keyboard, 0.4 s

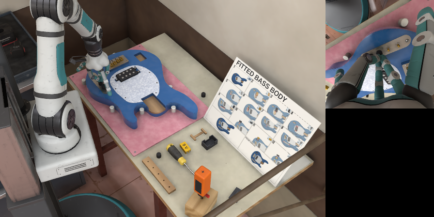R -298 1272 1331, 0 100 1, 70 -1 71, 0, tips 0 -5 145, 106 -35 135, 6 3 150, -6 3 148, -107 -35 134. Base. Camera 1354, -1 74 67, 100 2 0

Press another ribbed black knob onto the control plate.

> f10 thumb 0 -13 7 index -4 1 3 middle 8 11 8 ring -8 10 8 little 7 2 4
